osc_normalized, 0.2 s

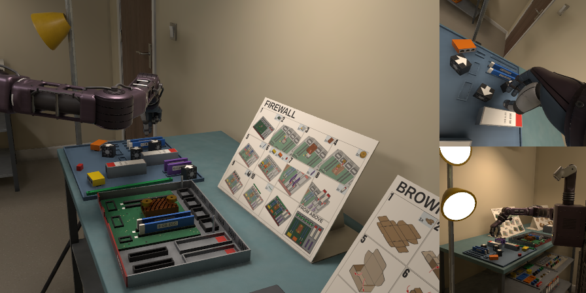R 524 -217 110, -1 0 -100, 74 67 -1, 15, tips 13 25 104, 20 53 105, 5 53 105, -9 34 55, -19 34 49. Base. Camera -373 -1228 554, 74 58 -34, 63 -78 4

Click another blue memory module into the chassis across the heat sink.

[0.174, 0.231, -0.052, 0.002, 0.000, 0.197, 0.64, 0.000, 0.000, 0.000, 0.000, 0.000, 0.000, 0.000, 0.000, 0.000, 0.000, 0.000, 0.000, 0.000, 0.000, 0.000, 0.000, 0.000, 0.000]
